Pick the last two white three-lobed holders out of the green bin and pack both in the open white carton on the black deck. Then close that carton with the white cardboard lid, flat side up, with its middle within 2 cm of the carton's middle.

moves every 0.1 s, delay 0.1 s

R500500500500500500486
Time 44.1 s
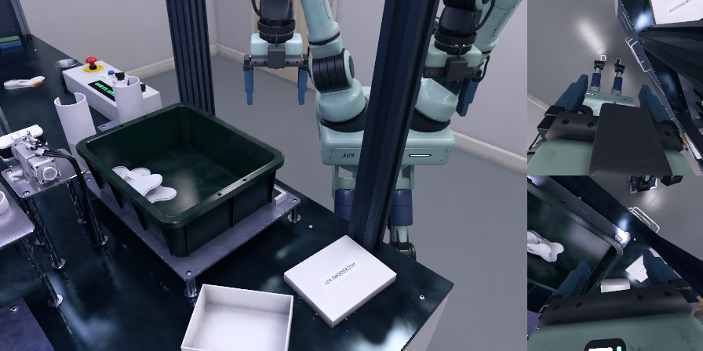C537 R502596442500600500600500499094e517536515 L582599434500600500400500501094e635539487

R491503501501496500500
R478508503504491501500
R458515506507483502500
R440521509510476502500
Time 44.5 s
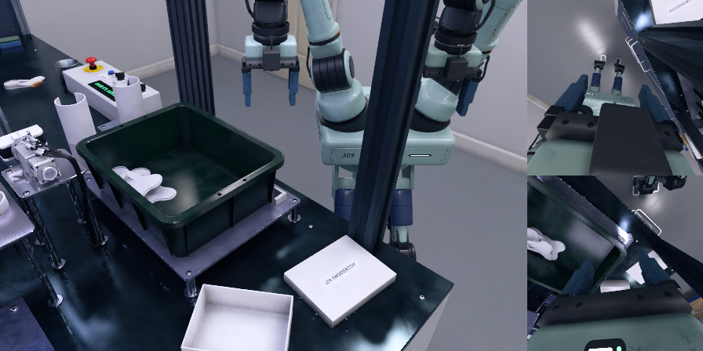C537 R495598443499600504600501508080e516536513 L582599434500600500400500501094e635539487

R427525511512471502500
R421527512513468501500
R419527512514467500500
R418527512514467499500
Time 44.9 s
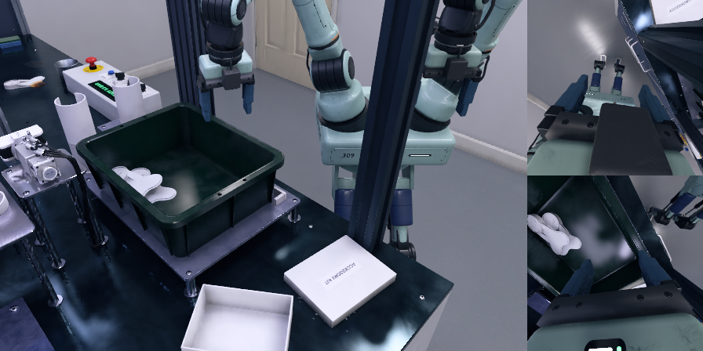C537 R469607447494598518590497544080e511541501 L582599434500600500400500501094e635539487

R418527512515467498500
R418528512515467497500
R421532511516468496500
R427538509516470495500
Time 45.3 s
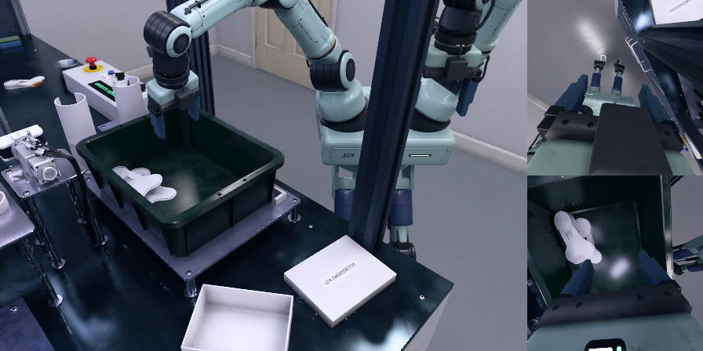C537 R444616451489595530569485571080e503550489 L582599434500600500400500501094e635539487

R439545505514474495500
R453549500511479495500
R468545498508485496500
R480536497506490498500
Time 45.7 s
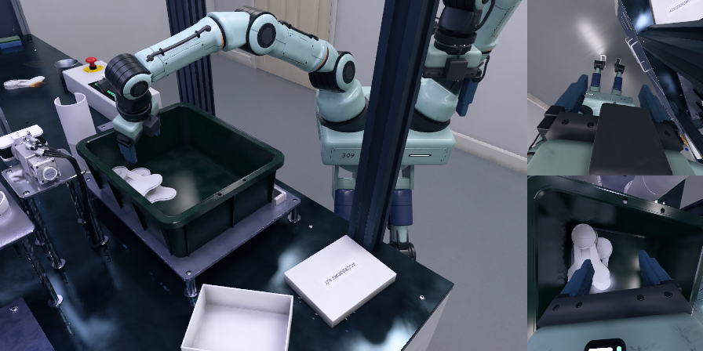C537 R422633453485589543542467585080e489575475 L582599434500600500400500501094e635539487

R490523497503494499500
R496512497
hold
hold
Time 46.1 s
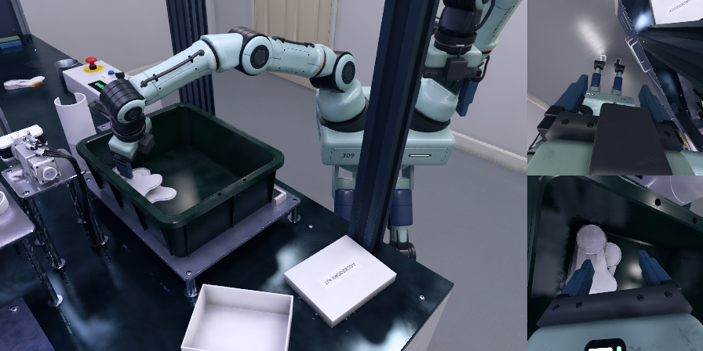C537 R420639452483588544537464586080e487580474 L582599434500600500400500501094e635539487

hold
R499508500
R499516501
R499520502
R501517501
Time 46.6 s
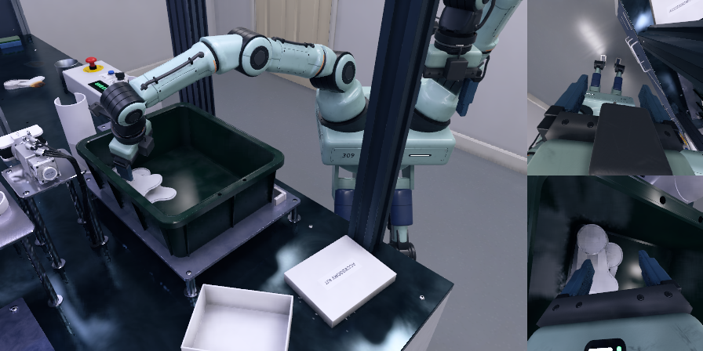C537 R419641452483588544537464586080e487581473 L582599434500600500400500501094e635539487

R506510503
R513506506
R520507509
R522507510
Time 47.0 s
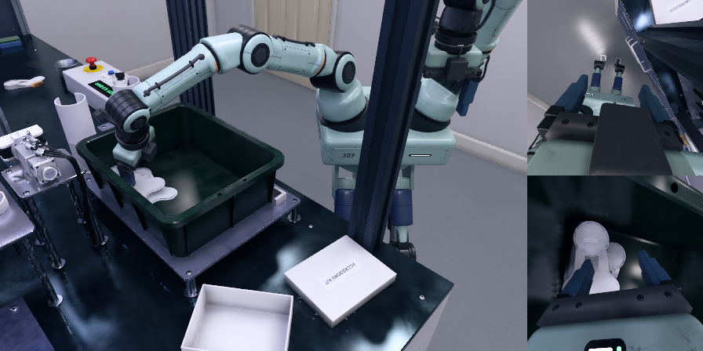C537 R421644453482588543537465586080e488578474 L582599434500600500400500501094e635539487

R522508510
R520506510
R514496507500499499500
R505486503498498499500
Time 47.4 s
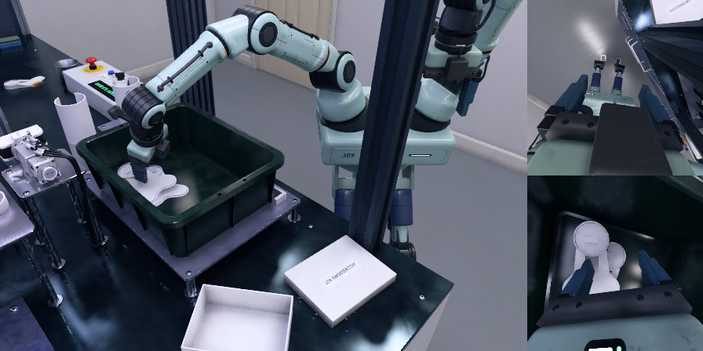C537 R427645456482589543538466586080e492569477 L582599434500600500400500501094e635539487

R487485496496497501500
R473491491494497502500
R469502490494498502500
R473506492495499501500
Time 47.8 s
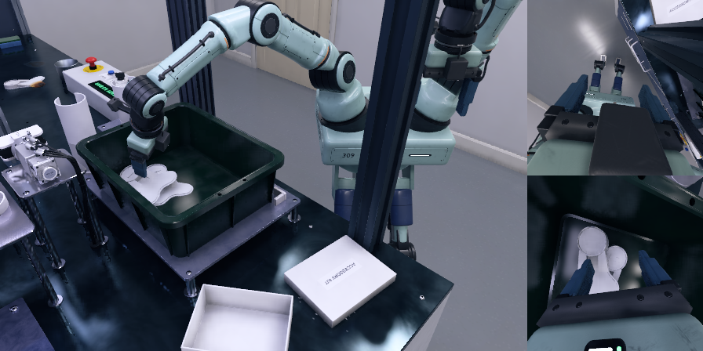C537 R424641455479591537535471589080e490569479 L582599434500600500400500501094e635539487

R483505495
hold
hold
hold
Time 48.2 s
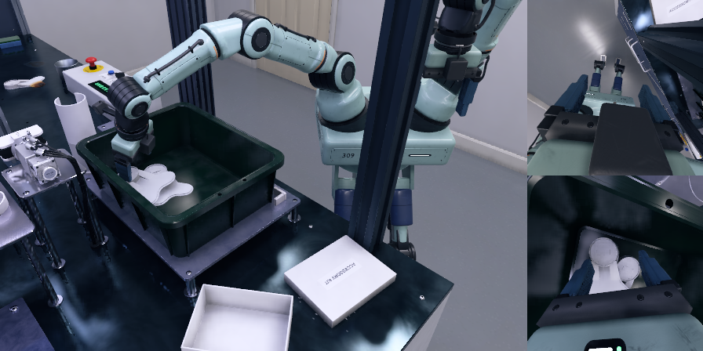C537 R418642453479592534535475590080e488573478 L582599434500600500400500501094e635539487

R500500500
R499501499499499500496
R494506497494496502500
R488512495490493504500
R486516495488493504500
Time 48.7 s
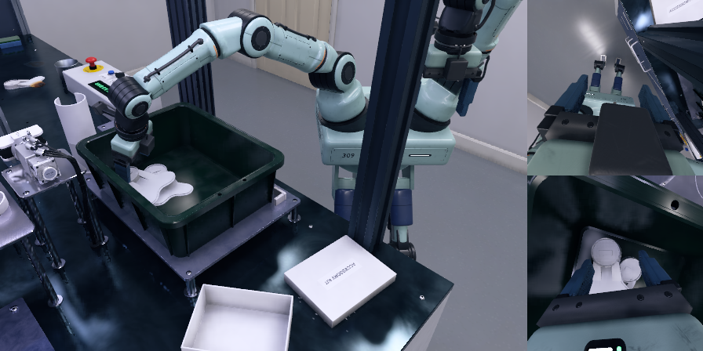C537 R416644452476593528532480593080e488571480 L582599434500600500400500501094e635539487

R488518496490494503500
R492517498494496502500
R494514500
R497509501
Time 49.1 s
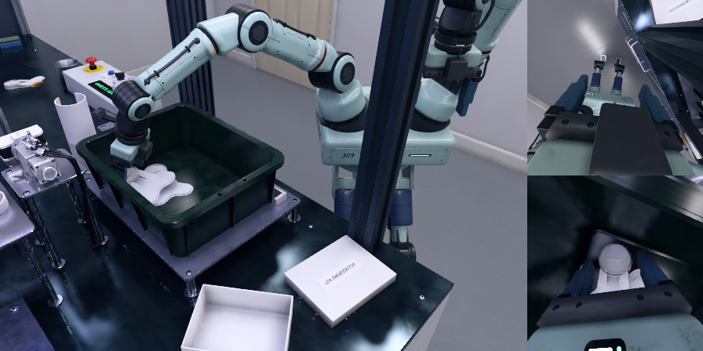C537 R412650451472594518527489596076e487571482 L582599434500600500400500501094e635539487

R498505501
hold
hold
hold
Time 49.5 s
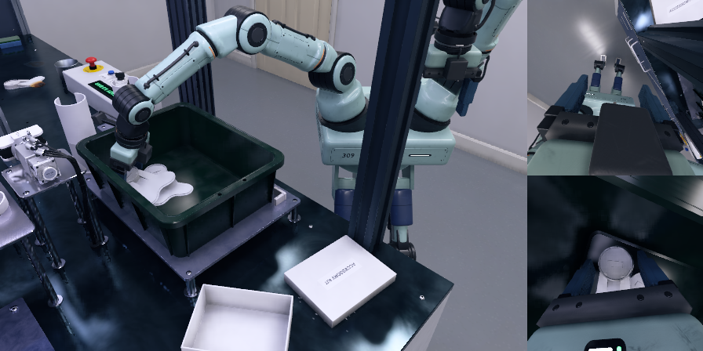C537 R412652452471594518527490596076e486571482 L582599434500600500400500501094e635539487

R500500500500500500463
hold
hold
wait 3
R500486500
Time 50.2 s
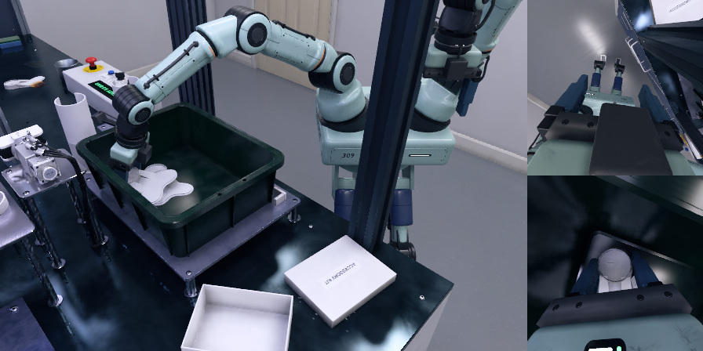C537 R412652452472594518527490596058e486571482 L582599434500600500400500501094e635539487

R500469500
R500446499498498502500
R501432497496496503500
R507425488494494504500
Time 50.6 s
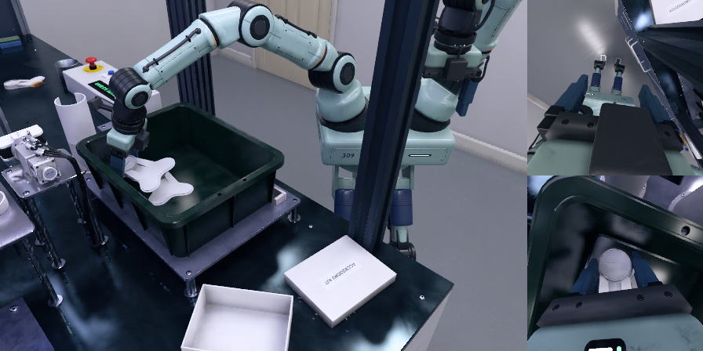C537 R412640451470594517526491596058e488568483 L582599434500600500400500501094e635539487

R515427476493492505500
R530445457492492506500
R542465442492492507500
R551484430493492507500
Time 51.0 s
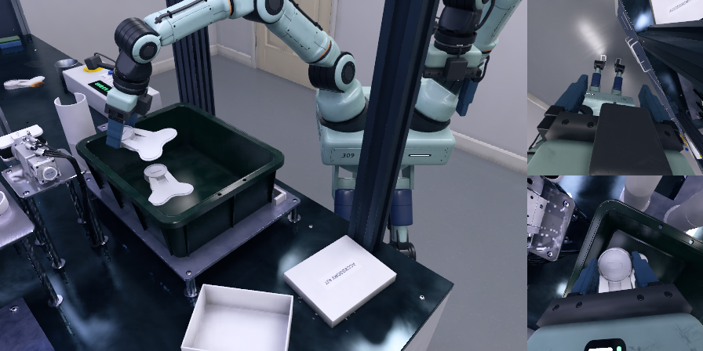C537 R421615439462592504516502599058e497555487 L582599434500600500400500501094e635539487

R554493425493492507500
R555498424493493506500
R556500424493493506500
R556500425494493507500
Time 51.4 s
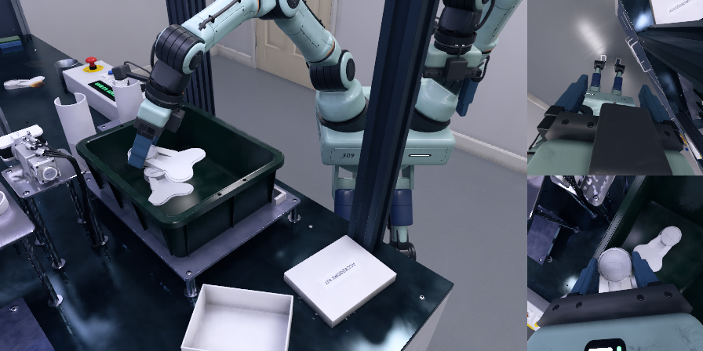C537 R437614415455589494507510599058e503554483 L582599434500600500400500501094e635539487

R556499424494493507500
R556498424494493507500
R555499424493493508500
R553504425493493508500
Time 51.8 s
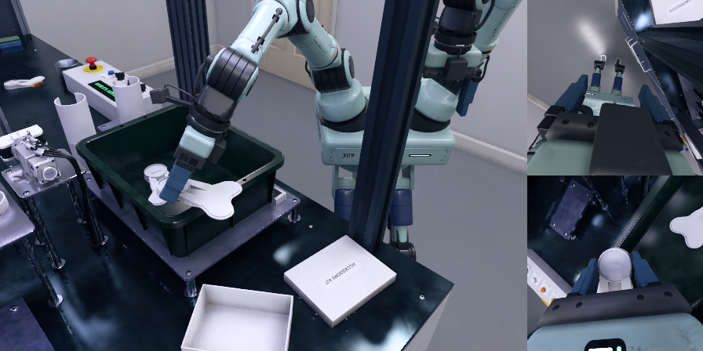C537 R457613388449584484498518598058e510559471 L582599434500600500400500501094e635539487

R549511428493493509500
R537527435494493508500
R523543445494493509500
R507555458495494508500
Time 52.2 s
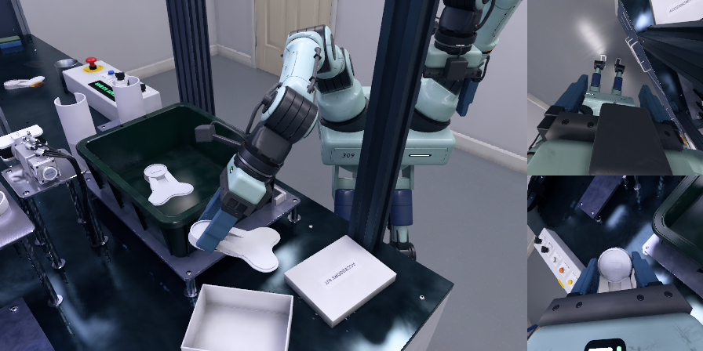C537 R473619364442577473488524596058e520574454 L582599434500600500400500501094e635539487

R498558469495494507500
R493549480496496505500
R493537487497497504500
R495520494
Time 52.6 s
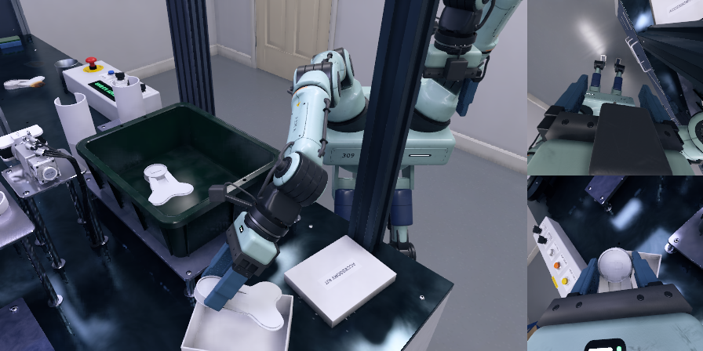C537 R473637353438571466480528594058e524590447 L582599434500600500400500501094e635539487

R497509498
hold
hold
hold
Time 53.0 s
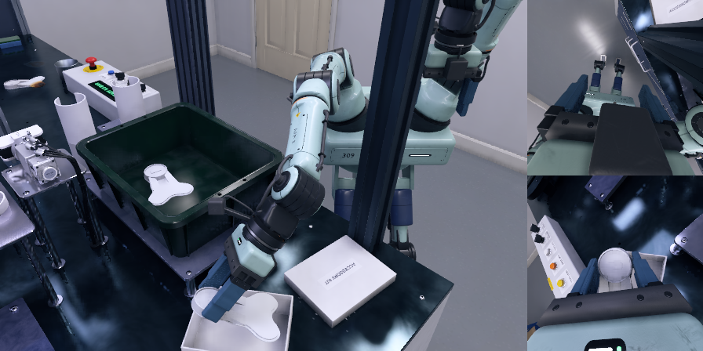C537 R472641352438570464478528593058e524593446 L582599434500600500400500501094e635539487

R501514499501498499500
R501528498502496499500
R501539499502496499500
R500539499501497500500
R500532500
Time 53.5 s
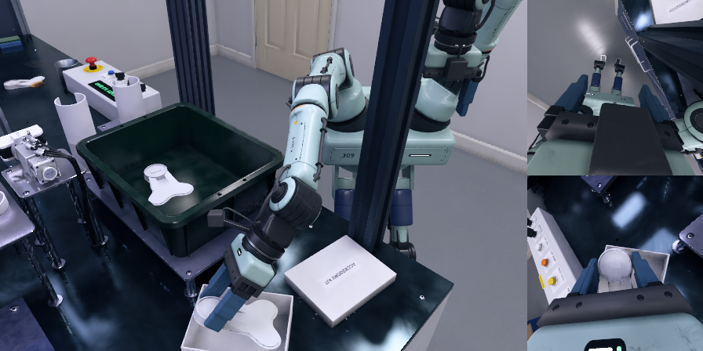C537 R472649351439571464476527593058e523596445 L582599434500600500400500501094e635539487

R500523500
R500514500
R500507500
hold
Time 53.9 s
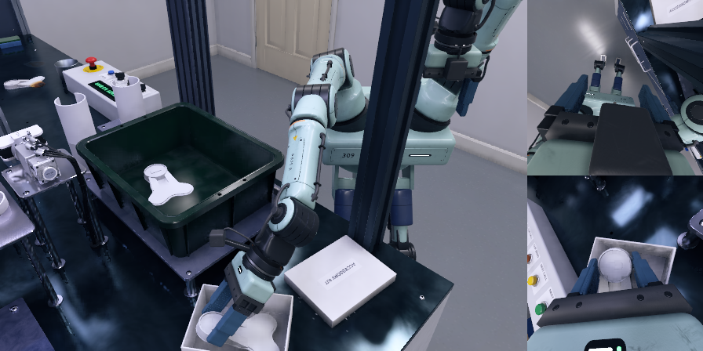C537 R472658351440571463474526593058e523600445 L582599434500600500400500501094e635539487

R501502500500500500511
hold
hold
hold
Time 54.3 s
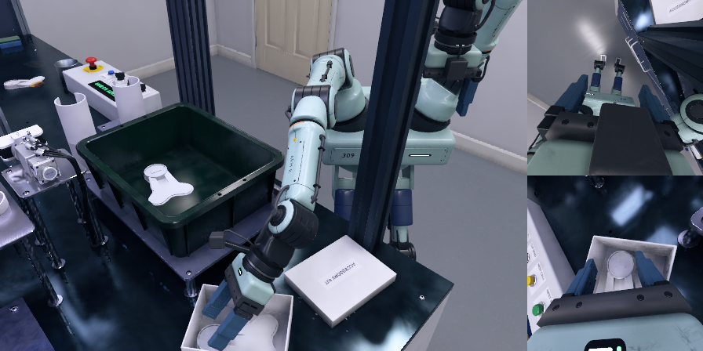C537 R473659351440571463475527593069e523601444 L582599434500600500400500501094e635539487

hold
hold
R503484502
R506467505
R509444509500503498500
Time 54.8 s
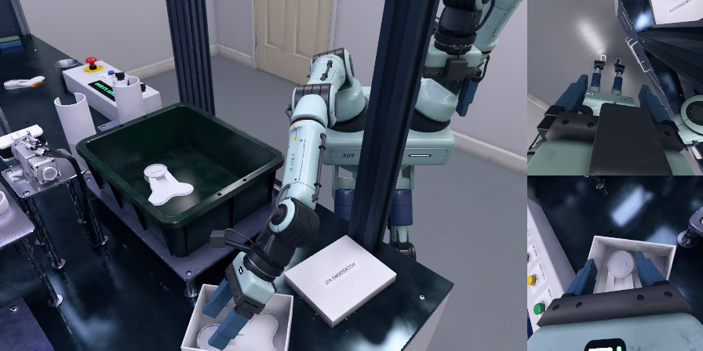C537 R473656352440571463474527593069e523600445 L582599434500600500400500501094e635539487

R508432515501506496500
R506422521502510493500
R501422530503513490511
R491433546504516489500
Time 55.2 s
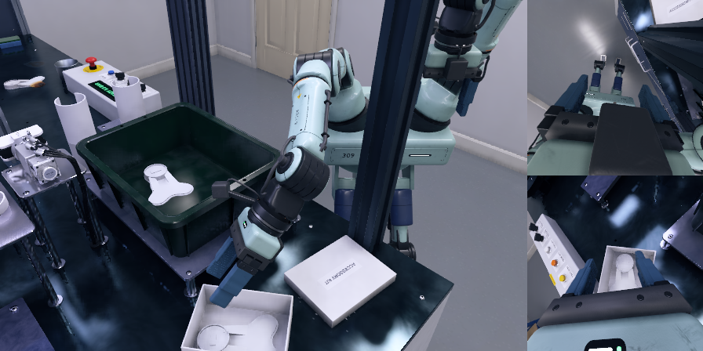C537 R476632357441574469483527595072e524584448 L582599434500600500400500501094e635539487

R480449562504517488500
R470471577505518489500
R463488585505518491500
R461499588505517492500
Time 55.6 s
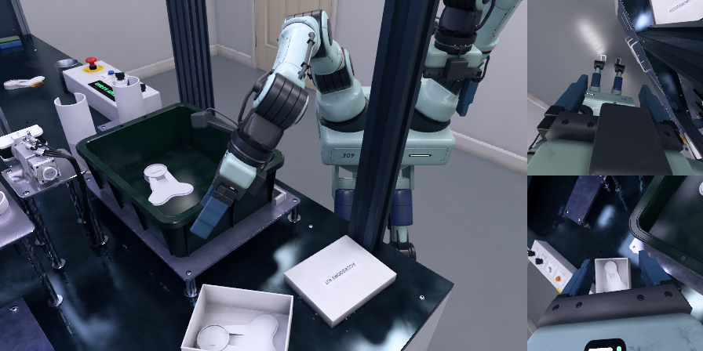C537 R467615382447584485509523597080e516563464 L582599434500600500400500501094e635539487

R460501588505517493500
R461501589505517493500
R460502589505518493500
R460502589506518494500
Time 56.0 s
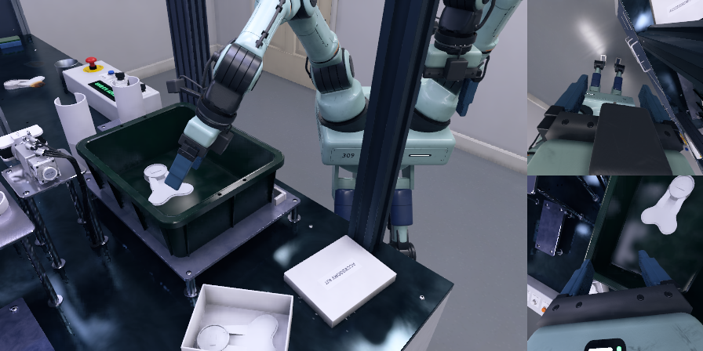C537 R455615409452588498527517595080e511553477 L582599434500600500400500501094e635539487

R460502588506518495500
R461504586506518496500
R462509583506518496500
R465527569506517497500
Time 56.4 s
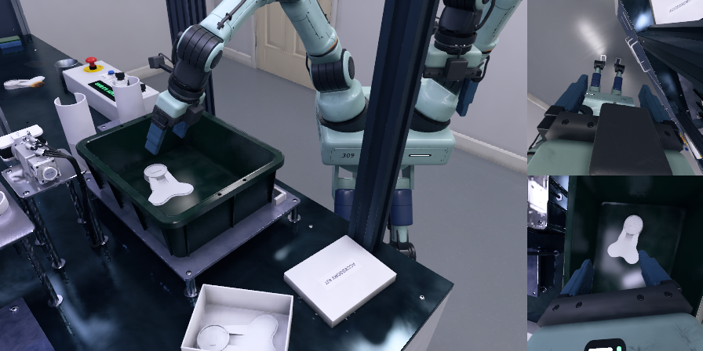C537 R441617440458590514548509587080e508546491 L582599434500600500400500501094e635539487

R470545551506515498500
R478560527505512499500
R484562511504509499500
R491553501503506500500e483526477
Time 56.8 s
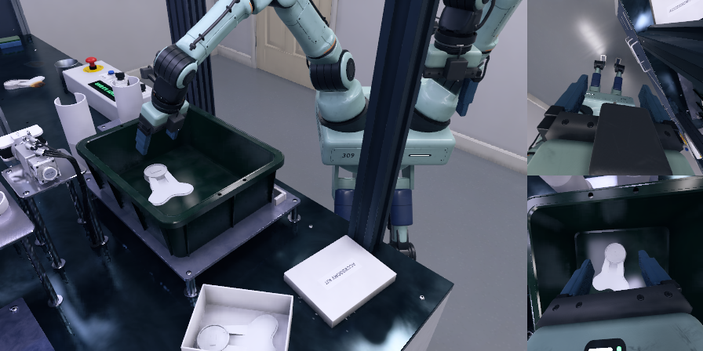C537 R431632457465590526563502578080e503549490 L582599434500600500400500501094e635539487

R494538499502504500500
R497521498
R499509499
hold
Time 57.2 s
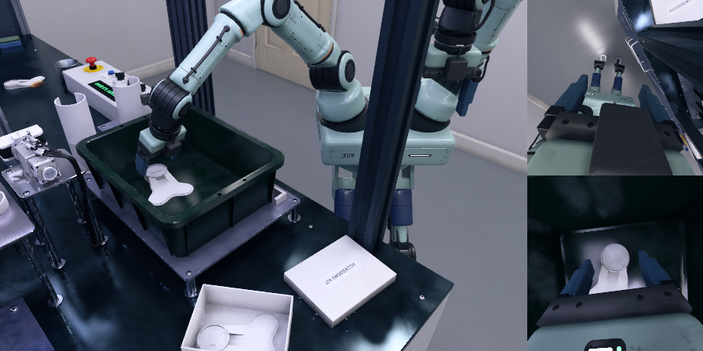C537 R429645457466589530566500575080e498557483 L582599434500600500400500501094e635539487

hold
hold
R497508502
R495516503
R494520505
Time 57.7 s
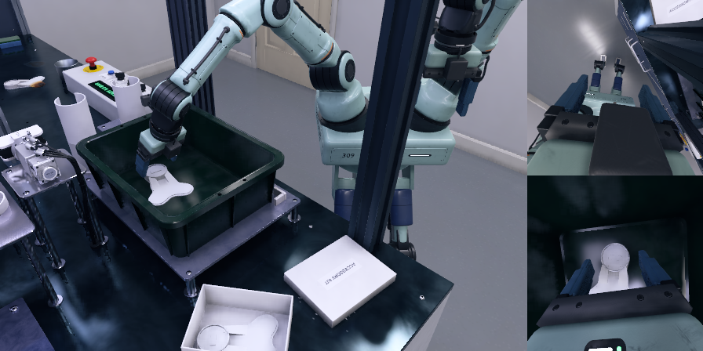C537 R429646457466589530566500575080e498557483 L582599434500600500400500501094e635539487

R495517504
R496511504
R498506502
hold
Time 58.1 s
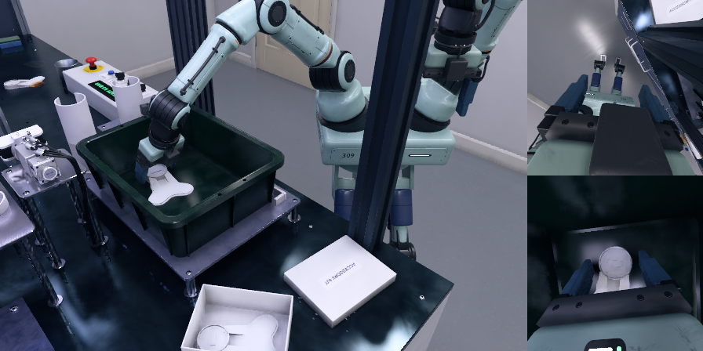C537 R427652458466589530566500575080e496560481 L582599434500600500400500501094e635539487

hold
R500500500500500500460
hold
hold
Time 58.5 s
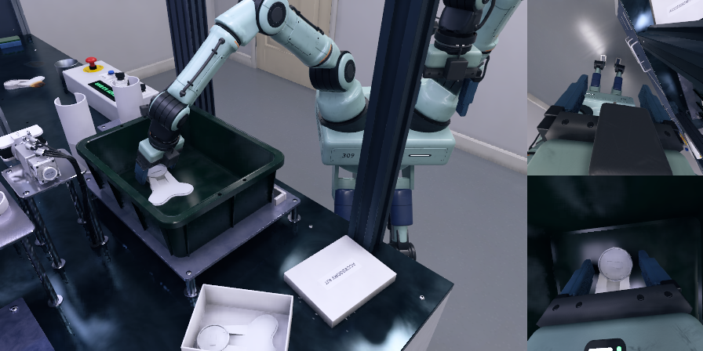C537 R427652459466589530566500575078e496561481 L582599434500600500400500501094e635539487

hold
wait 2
R500486500
R500470500
R499448499498496501500
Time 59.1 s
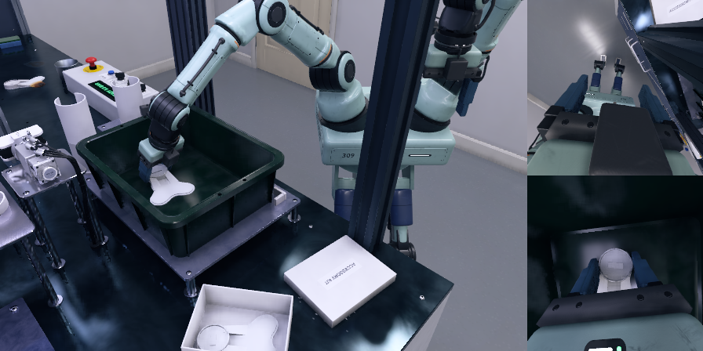C537 R427650459466589530566500575058e497559483 L582599434500600500400500501094e635539487

R500435497497492501500
R503426490496487501500
R509426479495485502500
R520441460495483503500
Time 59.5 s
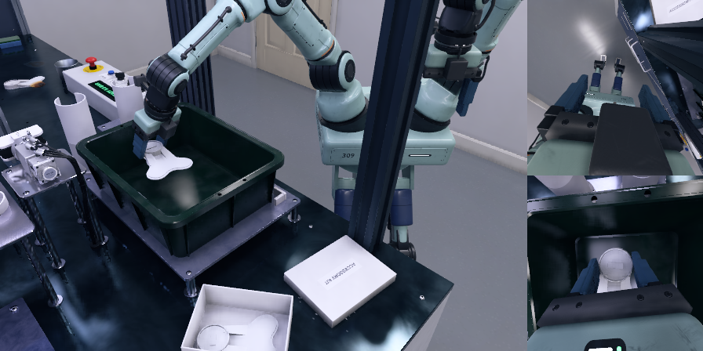C537 R427628457462590523558504581058e503549492 L582599434500600500400500501094e635539487

R531460441495483504500
R539480426495483504500
R542491420495484504500
R543498418496485504500
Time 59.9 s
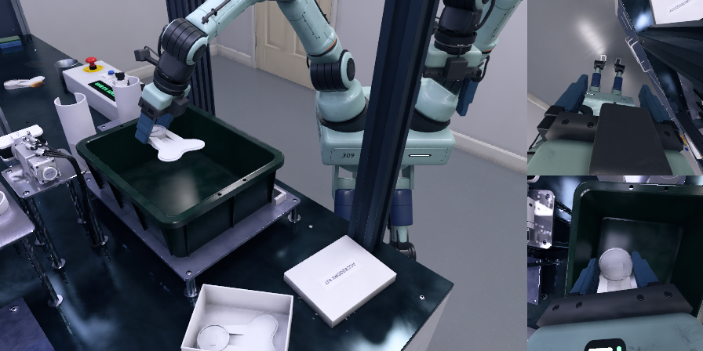C537 R436614439455589510542510590058e506547492 L582599434500600500400500501094e635539487

R544500418496485505500
R545500418496485506500
R544499418496485506500
R544499418497485507500
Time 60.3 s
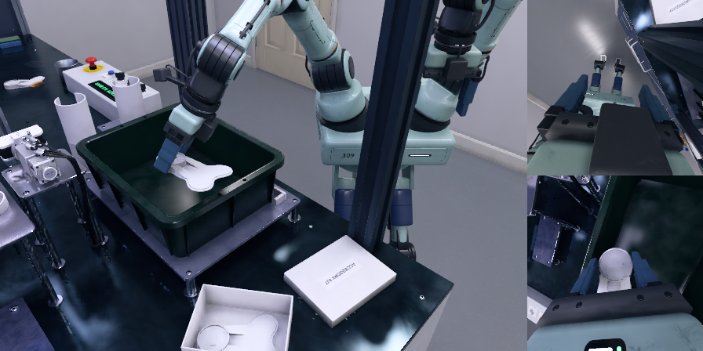C537 R451614410450586498524516596058e509552480 L582599434500600500400500501094e635539487

R544500418497485507500
R542504420497485508500
R538510422497485508500
R528526430497485509500
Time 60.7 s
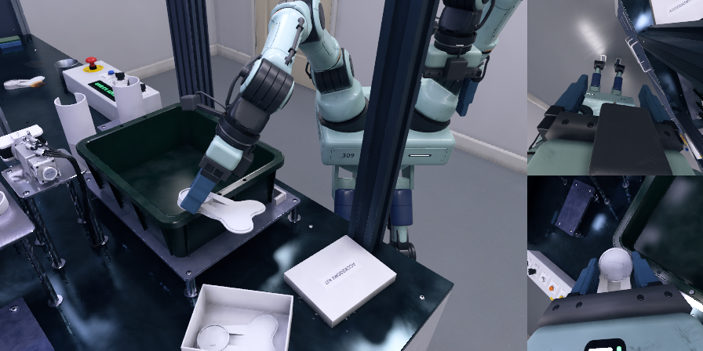C537 R467614381444582485505521598058e516564463 L582599434500600500400500501094e635539487

R517541441497486509500
R505553455497487509500
R497555467498489508500
R493547479498492507500
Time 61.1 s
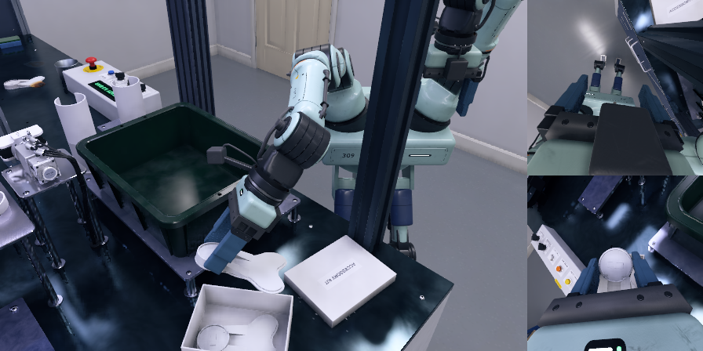C537 R475626359440575473486523596058e524584449 L582599434500600500400500501094e635539487

R493535486499494505500
R495519493
hold
R499502500
